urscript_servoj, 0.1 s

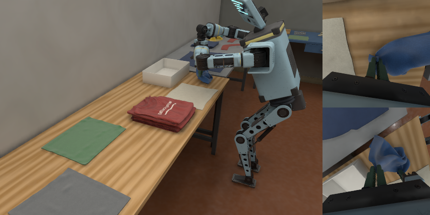R joints 119 24 -81 82 -90 100 -15, 567 -122 188, -1 0 -100, -95 30 1, 6. L joints 107 16 -86 90 80 -90 57, 500 25 65, 0 0 -100, -30 -96 0, 6. Torso joints 401. Base. Camera -134 1896 813, 41 -78 -47, -88 -47 0
servoj([2.0707, 0.4240, -1.4150, 1.4251, -1.5645, 1.7385, -0.2631]) # right
rq_move(240) # right
servoj([1.8630, 0.2749, -1.5089, 1.5762, 1.3976, -1.5789, 0.9945]) # left
rq_move(240) # left
set_torso([0.401])
set_base([0.000, 0.000, 0.0000])

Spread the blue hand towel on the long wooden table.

servoj([2.0800, 0.4297, -1.4089, 1.4411, -1.5544, 1.7491, -0.1980]) # right
rq_move(243) # right
servoj([1.9026, 0.3210, -1.4788, 1.6260, 1.4417, -1.6223, 0.9967]) # left
rq_move(243) # left
